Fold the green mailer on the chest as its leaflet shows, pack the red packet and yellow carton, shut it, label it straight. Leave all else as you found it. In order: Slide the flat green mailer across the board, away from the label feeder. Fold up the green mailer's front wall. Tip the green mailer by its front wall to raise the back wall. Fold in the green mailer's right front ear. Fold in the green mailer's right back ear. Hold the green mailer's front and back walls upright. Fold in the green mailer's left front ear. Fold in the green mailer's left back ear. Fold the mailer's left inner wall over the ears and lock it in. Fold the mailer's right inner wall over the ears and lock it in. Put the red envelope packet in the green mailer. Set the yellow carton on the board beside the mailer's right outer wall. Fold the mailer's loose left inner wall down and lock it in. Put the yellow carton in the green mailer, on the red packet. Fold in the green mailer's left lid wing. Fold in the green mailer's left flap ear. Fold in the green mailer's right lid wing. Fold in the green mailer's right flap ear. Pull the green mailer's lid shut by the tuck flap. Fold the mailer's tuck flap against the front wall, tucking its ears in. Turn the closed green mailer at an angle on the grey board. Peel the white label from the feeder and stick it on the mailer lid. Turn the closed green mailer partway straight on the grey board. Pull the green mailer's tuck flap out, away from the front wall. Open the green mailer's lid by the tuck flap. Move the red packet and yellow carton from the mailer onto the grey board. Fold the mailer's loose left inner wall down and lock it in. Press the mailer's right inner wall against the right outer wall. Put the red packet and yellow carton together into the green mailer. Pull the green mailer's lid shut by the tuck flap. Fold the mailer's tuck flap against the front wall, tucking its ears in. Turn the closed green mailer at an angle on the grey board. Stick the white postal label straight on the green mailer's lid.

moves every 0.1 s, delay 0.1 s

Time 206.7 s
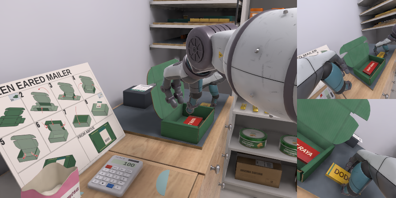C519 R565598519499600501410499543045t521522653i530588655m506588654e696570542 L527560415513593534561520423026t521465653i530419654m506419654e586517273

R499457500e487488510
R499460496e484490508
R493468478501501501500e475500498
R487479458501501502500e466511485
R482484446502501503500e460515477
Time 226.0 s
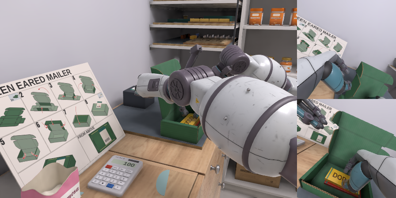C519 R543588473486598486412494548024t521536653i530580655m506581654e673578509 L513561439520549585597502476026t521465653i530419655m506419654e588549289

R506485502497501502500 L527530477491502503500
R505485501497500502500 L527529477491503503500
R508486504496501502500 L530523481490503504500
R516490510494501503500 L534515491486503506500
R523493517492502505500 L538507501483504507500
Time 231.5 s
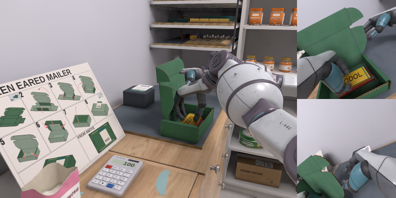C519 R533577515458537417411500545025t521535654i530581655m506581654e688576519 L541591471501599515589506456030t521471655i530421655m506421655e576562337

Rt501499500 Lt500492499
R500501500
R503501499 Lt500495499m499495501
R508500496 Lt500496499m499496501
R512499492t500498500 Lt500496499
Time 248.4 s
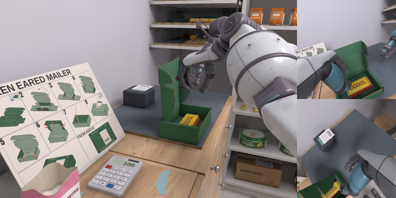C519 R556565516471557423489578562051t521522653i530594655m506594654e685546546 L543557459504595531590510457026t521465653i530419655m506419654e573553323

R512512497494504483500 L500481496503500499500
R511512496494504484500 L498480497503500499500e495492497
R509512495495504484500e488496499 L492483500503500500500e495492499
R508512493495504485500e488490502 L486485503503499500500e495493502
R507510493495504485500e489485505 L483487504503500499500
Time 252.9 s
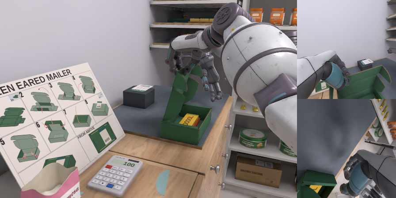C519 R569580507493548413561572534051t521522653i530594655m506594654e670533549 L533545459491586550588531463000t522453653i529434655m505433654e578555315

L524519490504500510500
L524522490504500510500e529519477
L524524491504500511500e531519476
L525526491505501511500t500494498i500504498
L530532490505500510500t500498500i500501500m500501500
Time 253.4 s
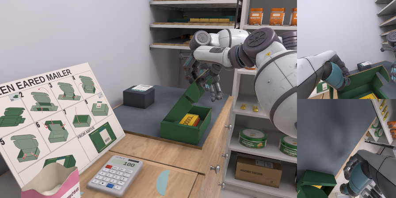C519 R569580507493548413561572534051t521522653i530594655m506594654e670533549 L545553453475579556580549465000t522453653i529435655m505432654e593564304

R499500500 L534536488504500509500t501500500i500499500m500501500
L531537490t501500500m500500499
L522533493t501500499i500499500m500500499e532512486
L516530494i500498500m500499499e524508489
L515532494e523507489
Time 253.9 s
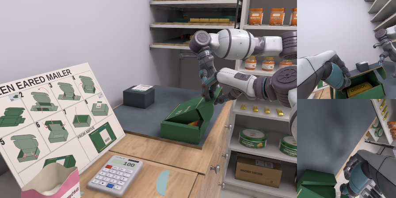C519 R569580507493548413561572534051t521522653i530594655m506594654e670533549 L558568449468573560574559468006t521458654i529434655m505430655e612573295

L515540493499500498500t501501499i500495500m500498499e525508490
L514544494499500497500t501505499i500490500m501495499e525507491
L509533495499500497500t501509499i500487500m501492499e517505495
L504515498t501509499i500489500m501492498
Lt500506500
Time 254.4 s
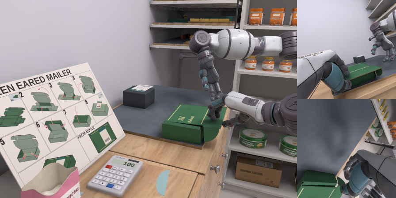C519 R569580506493548413561572534051t521522653i530594655m506594654e670533549 L565585446469575559575557467025t522466653i529422655m506419654e622576292

Lt500500501m500496500
Lt500497501
R498501496502499500500 Lm500500501
R494503488506496498500e485489499 Lm500501501
R490504479509493496500e474481498 Lm500502501
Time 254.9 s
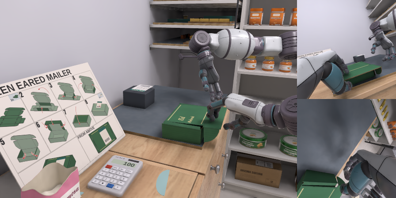C519 R569580506494550413561571536051t521522653i530594655m506594654e668532549 L565585446470575559576556467031t522467653i529418655m506414654e621576292

R487504475510491496500e468478495 L499500500500500499500m500503500
R488506475511491495500e467480492
R488505476511492496500e466479491 Lm499503500
R491508480509493496500e470481492 Lm499503500
R494513487e482485496
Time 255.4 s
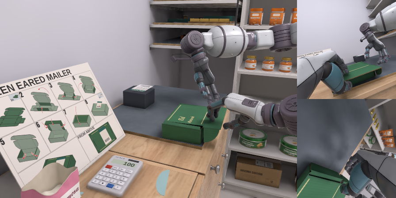C519 R563584494510564424559558556052t521522653i530594655m506594654e651521545 L564585446470575559576556467029t522467653i529418655m506416655e621576292

R498517494500500500500e493492499
R499519498e501500500
R500516499498501501500 L506500497500499499500t499501500i501498500m500500499
R500510499 L521500489502497496500m500499499
R500502499 L526495482504494493500i500499500
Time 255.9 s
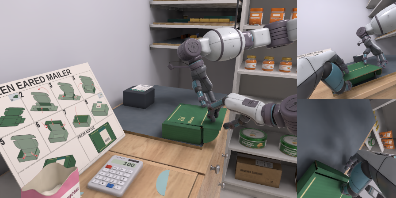C519 R563592491511564424558558557052t521521653i530594655m506594654e650521544 L566585445471575559577555468029t522467653i530417655m505418654e624577291

Rt501501500 L513491477506490490500t500501500m500498500e525501488
Rt502501500 L495487475507488489500e514498490
L485485474508488488500
Rt501502500 L485486474508488487500
L485484474507488488500
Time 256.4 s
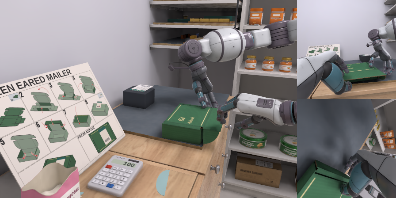C519 R563592491511564424558558557052t520521653i530594655m506594654e650521544 L568580433474573563590542488032t521468653i530416655m505416654e633576285

Rt502502500 L487485474507488488500e505496493
L486485474507487488500e503496494
Rt502502500 L486488478507487487500
Rt502502500 L488495489507488488500
L490503499507488488500
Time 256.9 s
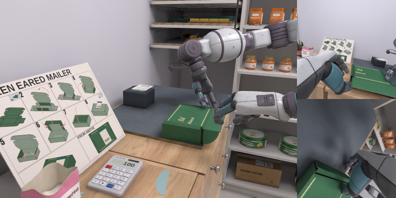C519 R563592491511564424558558557052t521522653i530594655m506594654e650520544 L562572421476570567597521513032t521468653i530416655m505416654e635575283

L491506504507488488500
L491506504507488488500
L491506503507488488500
Rt503503499 L491507502507488488500e506517528
L491506502507488488500e504516529
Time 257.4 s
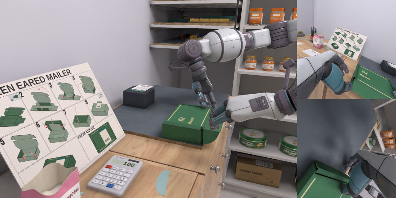C519 R563592491511564424558558557052t521521653i530594655m506594654e650520544 L557575422477566572594497534032t521468653i530416655m505416654e640585297

L492506503507488488500e504516530
L492505503507488488500e504515531
Rt503503500 L492506503506488487500e504513531
L491507503506488487500e504512532
Rt503503501 L491506503507488488500e504512532
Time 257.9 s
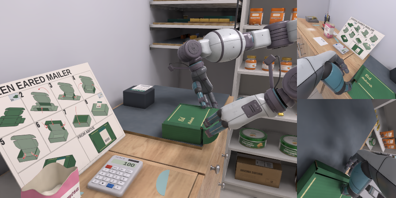C519 R563592491511564424558558557052t522522653i530594655m506594654e650520544 L553578423475562575582472550032t521468653i530416655m505416654e642593312

L491507503507488488500e504511531
L493507508506490490500e502510532
Rt502503500 L497508522503494494500e499508532
L500511528e498506527
L500505520e498503516
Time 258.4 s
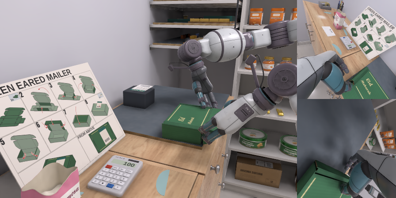C519 R563591491511564424558558557051t522522653i530594655m506594654e650520544 L550582430473558577567454558032t521468653i530416655m505416654e643597327

Rt501502500
hold
L500499499
hold
hold
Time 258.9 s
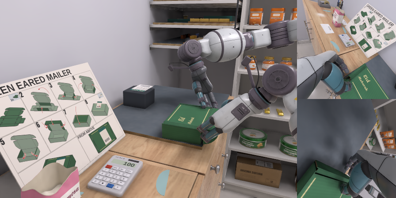C519 R563592491511564424558558557051t522522653i530594655m506594654e650520544 L550583432473559576567455559032t521468653i530416655m505416654e643597328

R499501500496498497500 L497508499500505497500
R498502499491495494500e487499492 L495517498499512494500
R498503498489498496500e492496497 L494518498503514493500
R499503496489504500500 L495512500508511494500
R503504496490509503500 L498507502511509495500
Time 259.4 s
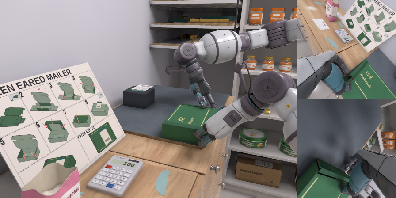C519 R562592490514552416560563549050t522523653i530594655m506594654e648520543 L548589433490557582571447546032t521468653i530416655m505416654e640595322

R504504496490510504500 L500504503512509496500
R504506498494509504500 L501506501512504499500
R502509498499507504500t500500499 L500510499513498501500
R501508499 L501511498509496502500e527503495
R501506499501502501500 L501510499
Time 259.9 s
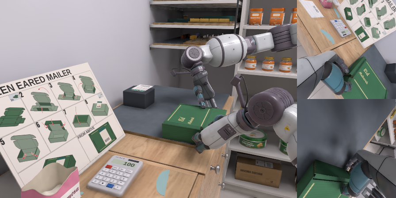C519 R563594489499546411561571536053t520519653i530593654m506594654e657524547 L549591434495540592572438531033t522469654i530416655m505416654e649596317

R500506499t503504500 L500510500
Rt503505500i500502500 L499511501t497498499
R500505499501500499500t504506500 L499510501
Rt504507500 Lt495496499
R499505499t505508501i500504501 Lt493494499
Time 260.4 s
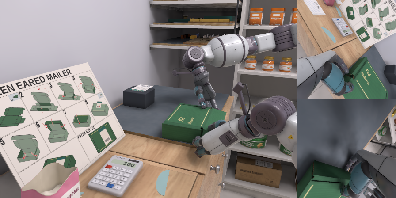C519 R563594489498546411561571535054t519518653i530591654m506594654e657524547 L549593433494538592573438531037t526473654i530416655m505416654e650596317

Rt505509501i500505501 L500505502t492492499
Lt491491498
R500505498502501500500t506510500i500505500 L500506502502498501500t491490498
R501505498504504501500i501505500e506496505 L500508502504497502500t490490498
R502505498505505502500t507510499i501506500 L501509501506496502500t490490498
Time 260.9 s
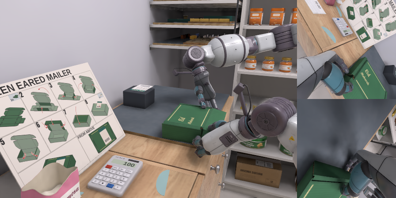C519 R563594489495547412561571534053t519519654i529592654m506594654e659524548 L549593433492535593573438530036t525472654i530416655m505416654e654596317

R502505498505506502500t508511499 L501508502506495502500t489489498
R501505498505506502500t508511499 L500509502506495502500t489488497
R501506498505506502500t509511499 L500508502506495503500t494492498i500501499
R500506498506506501500t509512499i500506501 L500509502506496503500t497492498i500504499m501501500
R500506498505507501500m500501501 L500509502506495503500t498492498
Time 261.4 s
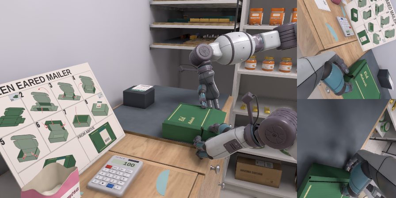C519 R563594488483553417560572534053t521520653i530594654m506593654e664522551 L549593433484522596573437527034t525471654i530418654m506416654e664597319

R501506498505507502500 L500509502506495502500
R501507499505506502500t508512499 L500508502506495502500
R500507499503504501500t508513499 L500507502504497502500t495490498i500501500m500501500
Lm499501500
R498508501498497496500m500499500 L498505502496502498500t496489498i500502500
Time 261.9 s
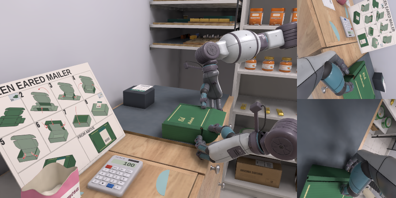C519 R564594488475556421560573533054t521520653i530594655m506595654e668522553 L550594433477513596574438526032t527471653i529421654m507418654e672598322

R497508501495492494500t508514499i501504501 L497503502489506495500e470498489
R496509502493489492500 L495502501485509494500
R495509502492488492500i501504500 L495502501483510494500t495491499
R495509502492488492500t507515499 L495502502482510495500t495493499i500499500m500499500
R496509502492488492500 L496501502482509495500t495494499i500498500
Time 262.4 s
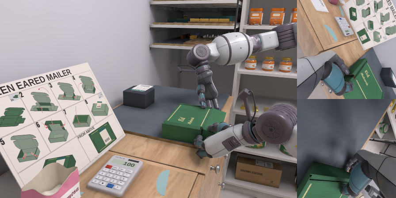C519 R563594489495547412561572535053t522521654i530595655m506594655e659524548 L549593433492536593573438530031t527471654i530421654m506418654e653596317

R496509501493487492500t507515498 L495502502482509495500t495495499i500497500m500498500
R496510501493487492500 L496502503483510495500t494497500i500496501m500498501
R497509500495491494500i500503500 L496503502487507496500t493495500
Rt507515498 L498504502493504498500t492494499
Lt492492499i500499500
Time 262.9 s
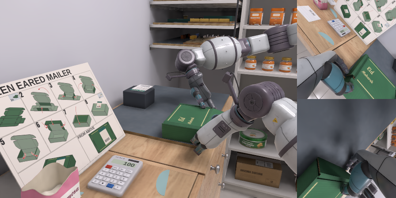C519 R562594489513537408561570537052t521522653i529595655m506594655e649525542 L548593433506554584572440534037t526474654i530417655m506415655e635593317

Lt492491498
Rt508515498i501502500 Lt491491498
R500508500500498497500 L499505501496501499500t490491498
R500507500499496496500 L498503501494502499500t490490498
R499507500498496497500 L498503501495502499500t489490498
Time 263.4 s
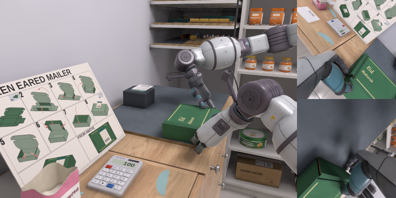C519 R562594489516536408561570538052t521522653i530595654m506594655e647525540 L549592433507557582572440535035t524471654i530416655m506415655e633592318

Ri501501501 Lt490490497
Rt508515498 Lt491489497
Lt491489497
Ri501501500 Lt491489497
Lt491489497
R500506500i501500499 L499505499
Rt509515497 L499503499t492488497
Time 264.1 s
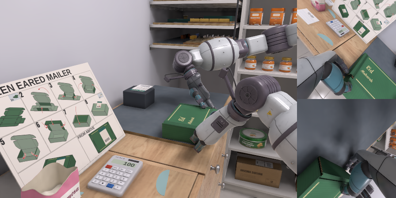C519 R562594489517534408561570538052t521522653i530594655m506594655e646526540 L549592434508558581572440535034t521470653i530416655m506415655e631592319

Lt492488497
Ri500501500
Rt508514498 Lt494489497
hold
Lt495489497
L499504499
Ri499501501 L499503499t496489497
hold
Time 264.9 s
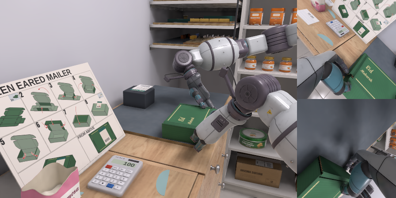C519 R562593489517534408560570538051t522523653i530594654m506594655e646526540 L549591434509558581572440535031t519467653i530416655m506415655e631592319

Rt508513499
Lt498491498
Ri500499499
Lt499492498
L498503499
hold
Lt500492499
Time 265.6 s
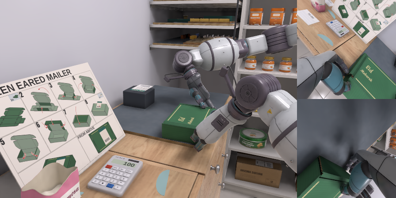C519 R562594489517534408560570537051t521522653i530594654m506594655e646526540 L549591434509558581572440535031t519467653i530416655m506415655e631592319

Lt500493499
hold
Lt501493499
hold
R501506500502501499500 L500505500497496503500t501494499
R501507500503502499500 L501507499496491506500e510504502
R501508500503502500500 L503508499495488508500e515506504
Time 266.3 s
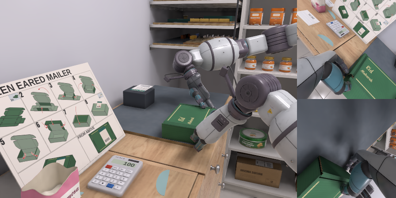C519 R562593489516535408560570537051t521522653i530594654m506594655e647526540 L549591433505560580573443538031t520467653i530416655m506415655e632593319

R501509500503502500500 L503509499495488508500t501493498e518507507
L503508500494487508500t500493498e519508512
L503507501494487508500e518508514
Ri501501501 L504507501494486507500e517508516
L504507501494486507500t497493499
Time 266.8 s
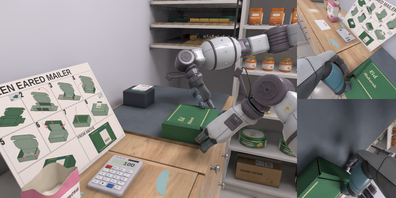C519 R562594489514537408560571537052t521521653i529593654m506594655e649525541 L550592432480565574569456557032t523468653i530416655m506415655e641596324

L504506500494486507500
L503506501495487507500t496494499
Rt509515498 L502505501496491505500t495495499
hold
hold
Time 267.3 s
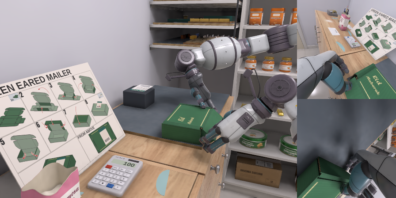C519 R562594489514537408560571537052t521521653i530593655m506594655e649525541 L552593431460566564561467572030t522466653i530416655m506415655e647598330

Rt509516498i501502500 Lt496497499
L498503500
Ri501502499 L497487498t496498499e491499503
L495470495498500500500t497499499i500499500e482498506
Rt510517498 L494469497495505501500t500504500i500495500m500496500e475496502
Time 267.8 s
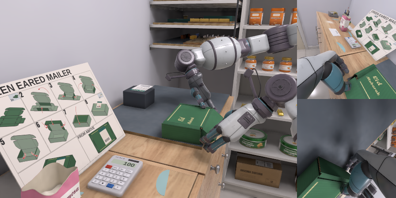C519 R562594489514537408560571537052t521521653i530593654m506594655e649525541 L551589431460566563561467572029t518465652i530416655m506415655e644598331

L495482502491510502500t502510501i500492500m500493500e473493494
Ri500503501 L496491505489513503500t503512501i500491500m500491500e472491489
L496492506488514504500
R501509500i500503501 L496493506488515504500
Rt510516497 L497493506489515503500t501502500
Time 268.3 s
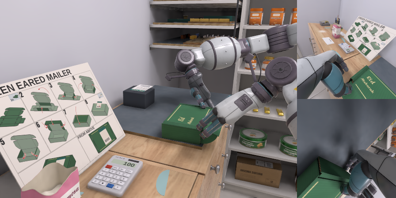C519 R562594489514537408560571537052t521522653i530594655m506594655e649525541 L550581432468574558575482564050t521476653i530406655m506406655e630594327

L497493507489514503500
Ri501503500 L497493506489514503500
Rt511516498 L497493507489514503500e472487491
L496492507489515503500
Rt511517498 L496492507489515503500
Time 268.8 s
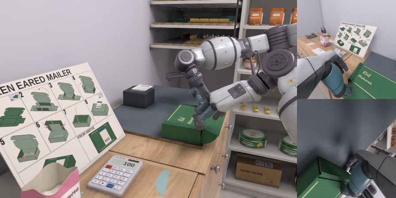C519 R562594489514537408560571538052t521521653i530594655m506594655e649525541 L550577434476584549589498545052t521478653i530406655m506406655e616588323

L497493507489514503500
L499496510489514503500
L501500513489514503500
L501502515489514503500
L502502515489514503500e478487502
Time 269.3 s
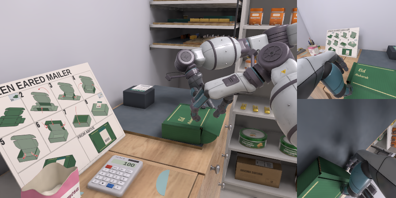C519 R562594489514537408560571538052t521522653i530594655m506594655e649525541 L550575438482591537597511521052t521478653i530406655m506406655e605582323

L502501515489515503500
L502502515489515503500
L502502515489514503500
Rt512517498 L502502515489514503500
L502501515489514503500
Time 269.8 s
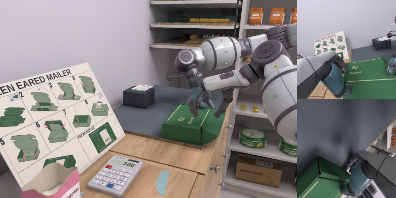C519 R562594489514537408560571538052t521522653i530594655m506594655e649525541 L551576445483596522598519493052t521478653i530406655m506406655e595576326

L503502515489514502500
L502502515489514503500
Ri500503499 L502502515490514503500e483488508
L501502510493510502500e488491505
Le494495501
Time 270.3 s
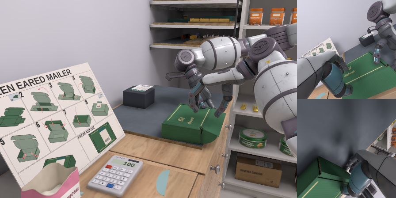C519 R562594489514537408560571537052t521522653i530593654m506594655e649525541 L553576452481598508592520466052t521478653i530406655m506406655e587571330

L499501501
Ri501504501
Ri501504501
Ri501504501
Rt512517498 L498502501
L498503502
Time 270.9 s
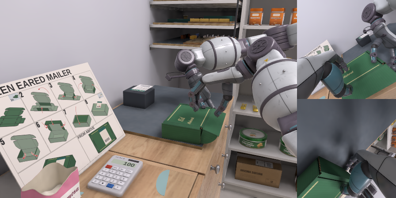C519 R562594489514537408560571537052t521522653i530594654m506594655e649525541 L553576452481598507591520464052t521478653i530406655m506406655e587570330

hold
hold
hold
Ri500504501 L501511507
L503522514
L505529519500500501500
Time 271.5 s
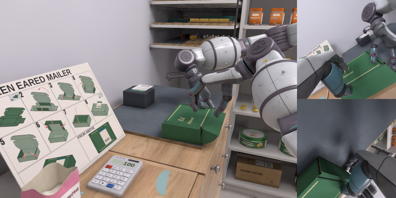C519 R562594489514537408560571537052t521522653i530595655m506594655e649525541 L553579454482598507591520464052t521478653i530406655m506406655e589572332

R502507501 L504526518501501503500
R504496506i501503500e502493504 L504521510503501507500e510507496
R505485511t512517498 L503515503505500511500e511506487
R499483513501496503500i500499499 L503513500504500510500
R493488510500491509500t503508499i499497499 L502511501503500506500
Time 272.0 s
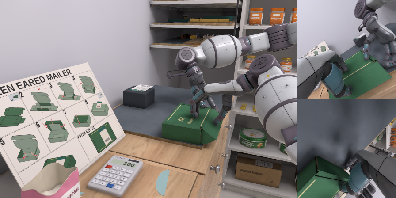C519 R564590491514538408560570538042t531533652i531597655m506594655e650522544 L555587459470595511588532465052t520477653i530406655m505405654e593576331

R489491507499488512500t496498501 L500510501501501503500
R488492506499488512500t490488502i500498500 L499509500501501502500t502501501m501502500
R488491506499488512500t490486501 L499509500501500502500
R488492506499488513500t493489500 L500509501501500502500t502501501m501502500
R489492505499488513500 L500509501501500502500m501503500
